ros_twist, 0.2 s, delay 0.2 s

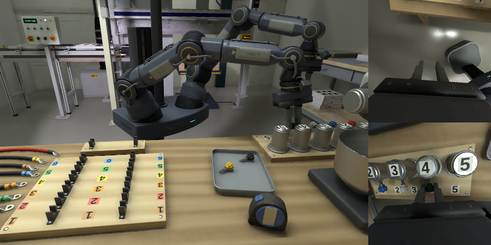R 648 90 927, 24 5 -97, -55 -82 -18, 20. L 551 330 995, 0 0 -100, -56 -83 0, 31. Camera 914 -628 1231, -69 59 -41, 65 76 1

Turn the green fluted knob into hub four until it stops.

right_twist: {linear: {x: -0.002, y: -0.003, z: 0.002}, angular: {x: 0.56, y: -0.37, z: 0.00}}
right_gripper: {position: 0.000}
left_twist: {linear: {x: -0.001, y: -0.003, z: 0.001}, angular: {x: 0.00, y: 0.00, z: 0.00}}
left_gripper: {position: 0.031}
